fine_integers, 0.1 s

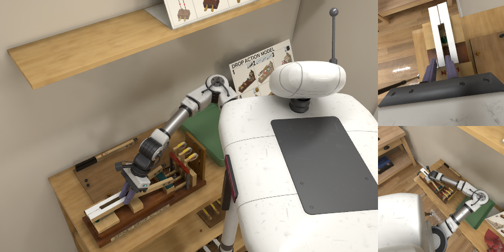R 257 525 978, -29 49 -82, 86 51 0, 22. Base. Camera -562 379 2093, 73 -8 -68, -10 -100 1
25724,52540,97753,-12782,-22531,-3953,2237,0,0,0

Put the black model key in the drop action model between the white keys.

25724,52539,98653,-12795,-22520,-3951,2937,-14,10,-1
